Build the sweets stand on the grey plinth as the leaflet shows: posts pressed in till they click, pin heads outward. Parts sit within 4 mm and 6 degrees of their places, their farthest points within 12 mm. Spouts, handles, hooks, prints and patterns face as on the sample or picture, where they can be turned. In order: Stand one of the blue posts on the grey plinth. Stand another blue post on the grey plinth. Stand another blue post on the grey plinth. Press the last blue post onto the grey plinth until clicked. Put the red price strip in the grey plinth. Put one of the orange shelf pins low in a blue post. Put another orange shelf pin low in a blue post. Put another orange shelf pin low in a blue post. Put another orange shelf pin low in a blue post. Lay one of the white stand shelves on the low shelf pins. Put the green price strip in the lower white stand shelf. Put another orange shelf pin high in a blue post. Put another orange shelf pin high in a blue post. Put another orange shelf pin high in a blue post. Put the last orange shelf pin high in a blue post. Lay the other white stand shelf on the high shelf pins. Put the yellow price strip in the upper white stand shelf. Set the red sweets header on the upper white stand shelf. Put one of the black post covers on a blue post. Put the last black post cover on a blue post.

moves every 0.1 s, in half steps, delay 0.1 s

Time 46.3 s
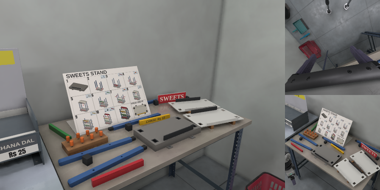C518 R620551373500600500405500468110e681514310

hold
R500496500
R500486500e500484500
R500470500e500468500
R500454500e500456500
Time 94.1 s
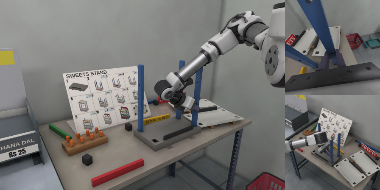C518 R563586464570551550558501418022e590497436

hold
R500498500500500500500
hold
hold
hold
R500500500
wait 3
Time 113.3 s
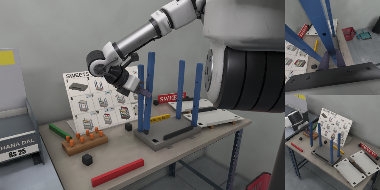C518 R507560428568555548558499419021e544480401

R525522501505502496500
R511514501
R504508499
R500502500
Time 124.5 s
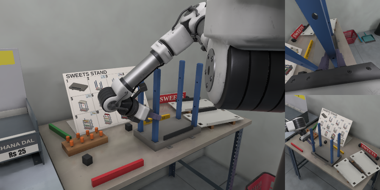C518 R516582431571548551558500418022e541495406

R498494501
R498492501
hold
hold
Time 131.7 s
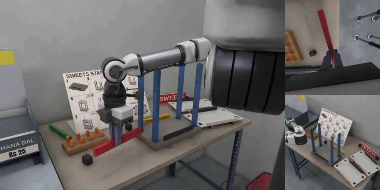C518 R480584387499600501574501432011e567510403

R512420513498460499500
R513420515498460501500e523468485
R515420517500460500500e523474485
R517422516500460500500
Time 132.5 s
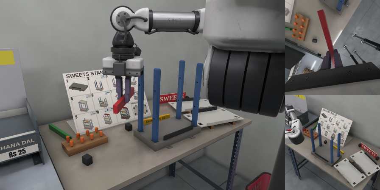C518 R487551393499600500599501483011e576496397

R532428524500460500500
R537432527500460500500
R542436530500460500500e528480475
R548442530499460498500e535470469
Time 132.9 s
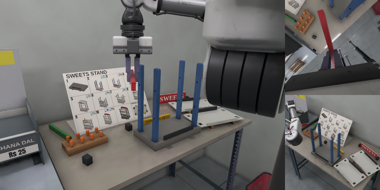C518 R494536399499600500599501511011e582493393

R553446533499460498500e537478469
R558454536500460500500e539474462
R560462537500460500500e541482462
R565470538502460499500e541488462
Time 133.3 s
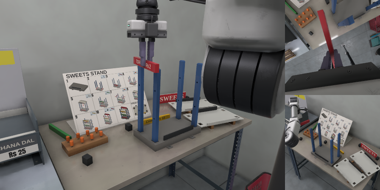C518 R505526405499600500592501538011e589488386

R569478539500460500500e541492460
R572486542500460500500e540502464
R572492542500460500500e536500465
R570502541502458499500e534502466
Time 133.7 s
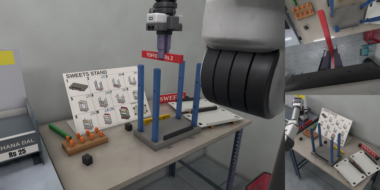C518 R519522413499600500578501562011e597487378

R570510541502460499500e530490460
R568520541500460500500e528498465
R568526543500460500500e525514477
R562536543500458500500e522524483
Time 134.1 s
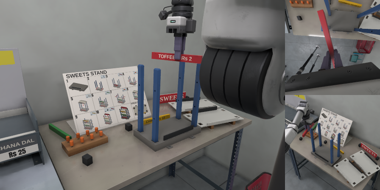C518 R533524421499600500558501582011e604486371

R557542540500460500500e518514483
R548550538502460499500e515516487
R544556538502460499500
R533566536500458500500
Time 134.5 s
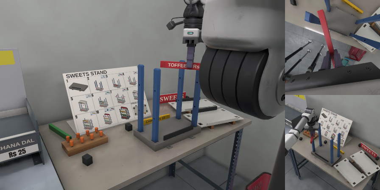C518 R544533429499600500533500595011e608490368

R526572534500460500500
R515574531500460500500
R508576529502460499500
R501578525502460499500
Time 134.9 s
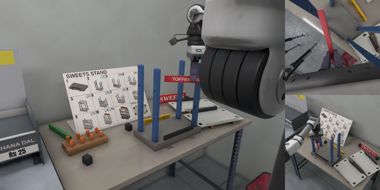C518 R549546435499600500508501600011e609500370

R496580522500460500500
R493580521500460500500
R493580519501460502500
R490580515502460501500
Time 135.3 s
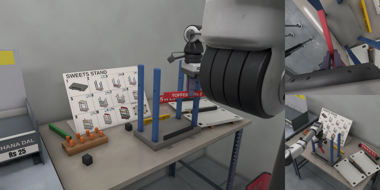C518 R549565441500600500477500597011e608509373

R487584514502460499500
R487594512500462500500
R487602512500466500500
R490594507500476500500
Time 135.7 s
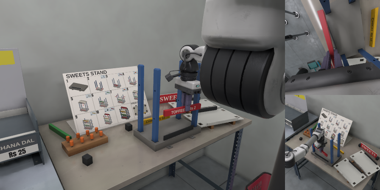C518 R546583443500600499451500587011e606518376

R491578505500486500500
R494554502500494500500
R498536501
R501518502
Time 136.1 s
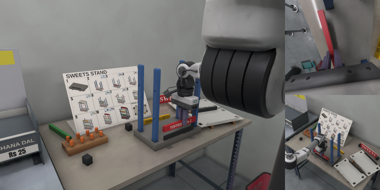C518 R545597444500600499443500582011e604525378

R500508500
R500502500
hold
hold
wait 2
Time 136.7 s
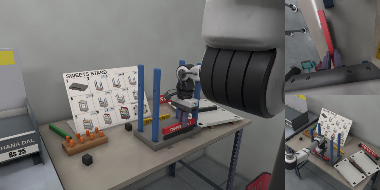C518 R545599444500600500443500582011e603526378

R500502500
R500506500500498500500
R500510500
R501510502
R499510502
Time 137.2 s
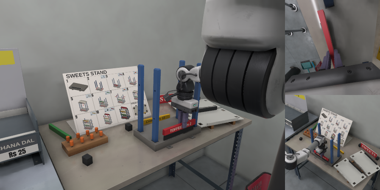C518 R545600444500600499442500582011e603527378

R498510501
R500510500
R500510500e499512498
R500512500
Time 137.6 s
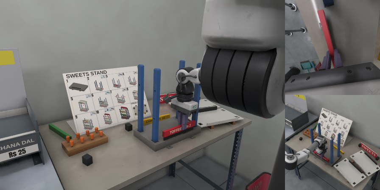C518 R545602445500600499442500582011e603528378

R500514500
R502514499
R502516499
R502518499
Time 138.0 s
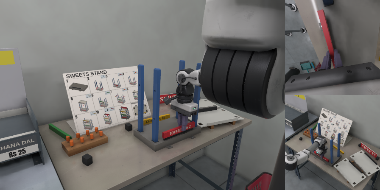C518 R545604445499600500442500582011e603530378

R500518500
R500516500
R502516499
hold
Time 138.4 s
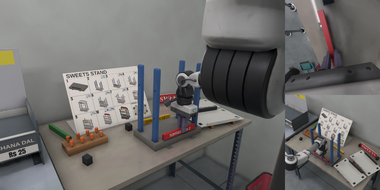C518 R545606445499600499442500582011e602531378

R502508499
R500502500
R500500500
R500498500
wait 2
R502498499499500498519
hold
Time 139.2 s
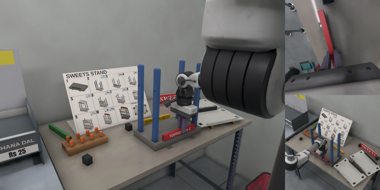C518 R545607445500600499442500582011e602531378

hold
hold
R500498500
hold
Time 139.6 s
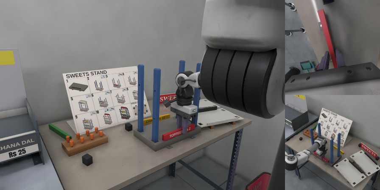C518 R545606445500600499442501582028e602530378

R500490500
R500470500
R500442500
R498420501502502501500
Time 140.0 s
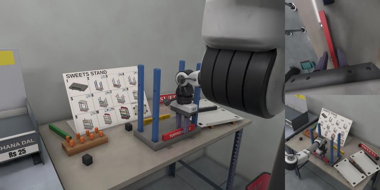C518 R545604445500600499442501582030e602529378

R496402501503506503500
R494392502504512505500e514458490
R490386503507516509500e513460488
R487384504507520510500e512458490
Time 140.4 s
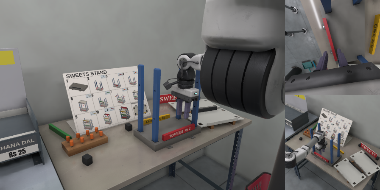C518 R544585445499600501446498584030e605520377

R485384504507524510500
R481386505508526512500
R475386507508526512500
R469388507508524512500
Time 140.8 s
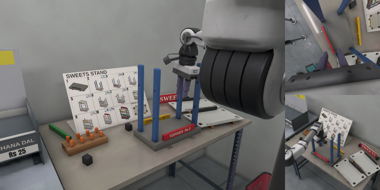C518 R541561446492599508460489591030e606511375

R461390509508524512500
R455392509506524515500
R444398507506524515500
R431406507506524515500
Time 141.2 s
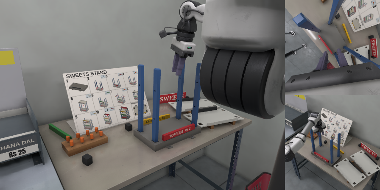C518 R534539447485598515478482596030e604502376

R416422505504524515500
R403438502504524515500
R393458495504524515500
R388478486504524515500
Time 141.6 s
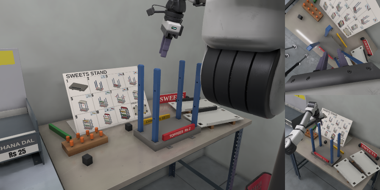C518 R517522449478595522497477597030e597494382

R389502473503524518500
R396524463503524518500
R405542456501524518500
R410554452501522518500e475520523
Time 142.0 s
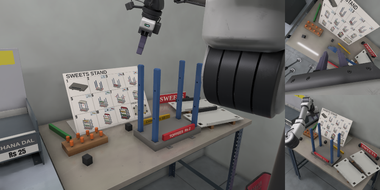C518 R498520445472592528514475596030e589491387

R415564455500522516500e474526526
R420572458500522516500
R421578464499522519500
R423580470499522519500
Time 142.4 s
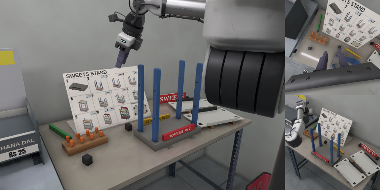C518 R477534435466588534534477591030e583495392

R425582475499522519500
R425586477499522519500
R426588481499522519500
R429590484497520519500
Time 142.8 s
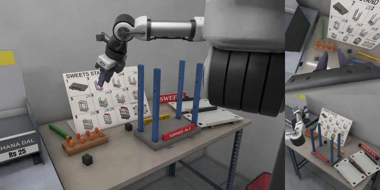C518 R462550430460583540550483585030e574503399

R435592489497520519500
R439596490497520519500
R443600491497518518500
R451604495498516515500
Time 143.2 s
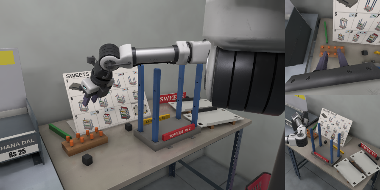C518 R448569428456578544563492577030e564518404

R464598498499512513500
R476584496498508509500
R489564497
R496546499
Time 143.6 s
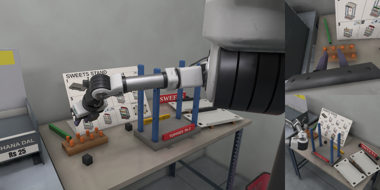C518 R440589427453575547570499571030e557535404

R498528501
hold
R500504500
hold
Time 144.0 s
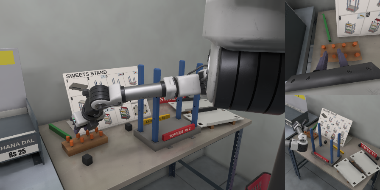C518 R439596427453575547570499571030e556539403

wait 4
R500514500501502502500
R500530500
R500542500e498520494
R501538502
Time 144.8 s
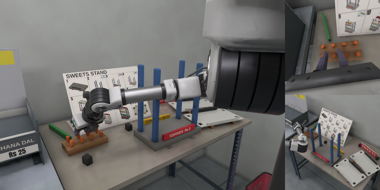C518 R439599427453574548571500570030e556542402

R500530500
R502518499
R502510499
hold
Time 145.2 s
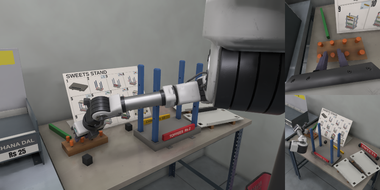C518 R439605427453574548571500571030e555545401

hold
R498498501500500500470
hold
R500500500
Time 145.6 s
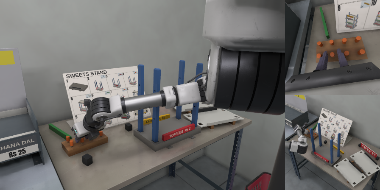C518 R439605427453574548571500571030e555545401

hold
hold
hold
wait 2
R500492500
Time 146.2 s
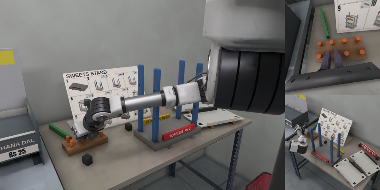C518 R439605427453574548571500571013e555545401

R500482500
R500470500
R500462500
R503450503505498495500
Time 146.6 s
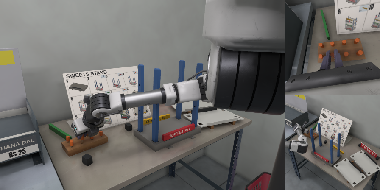C518 R439601427453574548571500570013e556543401

R505444505511494489500e492446517
R510448507517492481500
R516456512522490475500
R521466517523490471500
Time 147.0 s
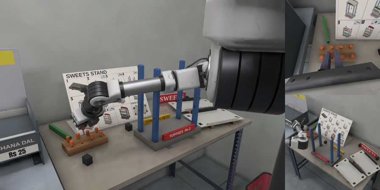C518 R441591428458574552567487573013e554534404

R526474518522490469500
R531482521520490467500
R535488521520490467500
R537492523520490467500
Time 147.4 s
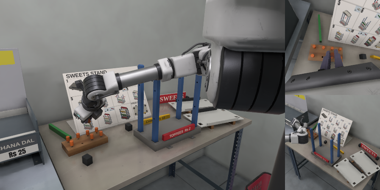C518 R446586431470574561556462574013e551523407

R537496521520490467500
R539498520518490466500
R538498518515492465500
R540500516515492465500
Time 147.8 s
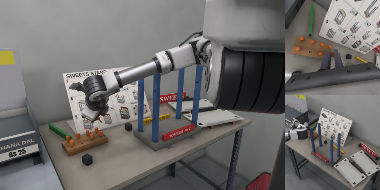C518 R454585436482571568539441571013e549514407

R539502514515492465500
R541502513513492465500
R541502512513494463500e475462499
R542502509510494462500e470466498
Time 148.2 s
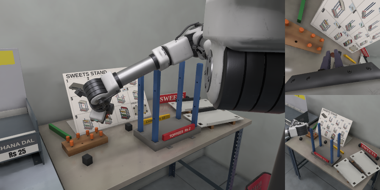C518 R462585438496567574519428566013e545507407

R540500510510494462500
R541500507508496462500
R543500507508496462500
R541498505508496460500
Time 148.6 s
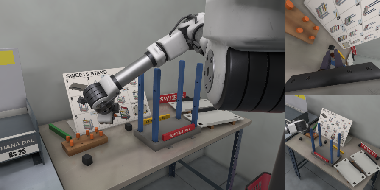C518 R471585440510561579496421562013e540501407

R541498507506496461500
R540498508506498461500
R542498509504500462500
R538498508503500466500
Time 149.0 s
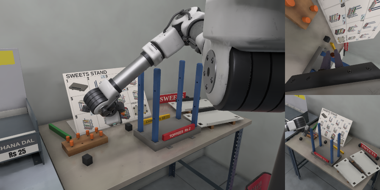C518 R479585441524553581473423558013e535498406

R534498511501500473500
R528500513501500483500
R524500512501500489500
R515500508
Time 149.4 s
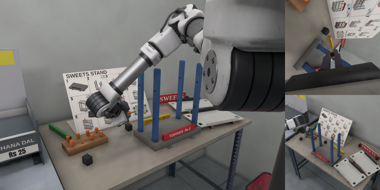C518 R486585443532548582461428557013e533496406

R507500504
R502500501
hold
hold
hold
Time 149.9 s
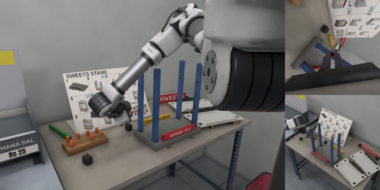C518 R487585444533547582460429557013e534496406

hold
R501500502
R505500505
R508502506
R510502506
R510502506
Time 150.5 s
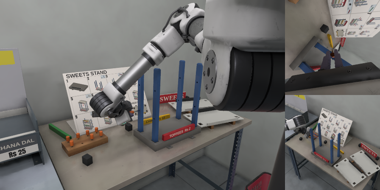C518 R488585445533547582460429557013e534496406

R510500507
R510500507
R510500507
R508500506
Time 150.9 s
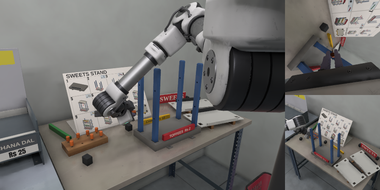C518 R490585446533547582460429557013e536495406

R508500506
R508500506
R508500508
R508500508
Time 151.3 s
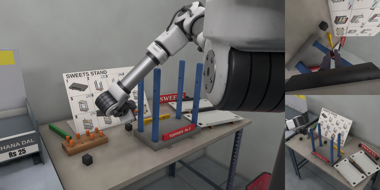C518 R492585448533547582460429557013e537495406

R510500507
R510500506
R510500506
R507500504
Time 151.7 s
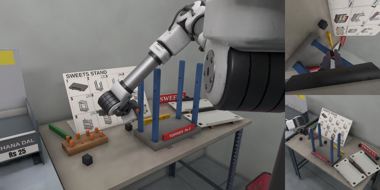C518 R494585449533547582460429557013e539494406

hold
hold
R502500501500500500517
hold
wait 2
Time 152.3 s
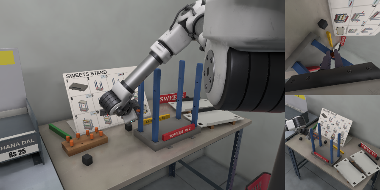C518 R494585449532547582459429557013e540494405

R501500502
hold
R495494491
R489486474
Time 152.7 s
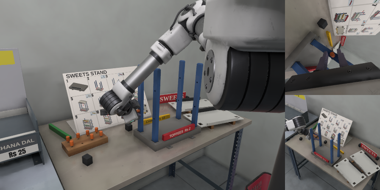C518 R495585450533547582460429557030e540494405

R474480466500500506500
R455480467500500516500
R444486476500500529500
R443492483498500536500
